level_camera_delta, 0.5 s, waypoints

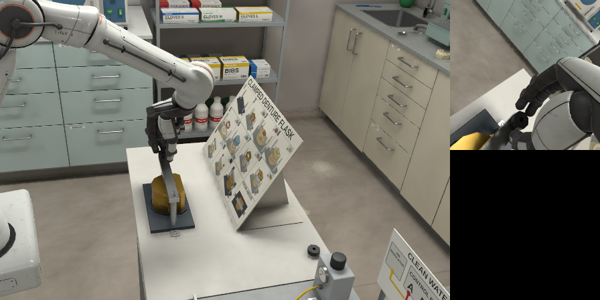R -133 692 1112, 2 100 2, -56 0 83, 36, tips 21 38 176, 33 95 178, 9 95 178, -14 57 94, -30 55 84. Base. Camera 824, 3 52 85, 100 -6 0

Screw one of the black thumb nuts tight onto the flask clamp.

R500501499499465501501t500500500i500500500m500501500r500500500l500501499 B500500500
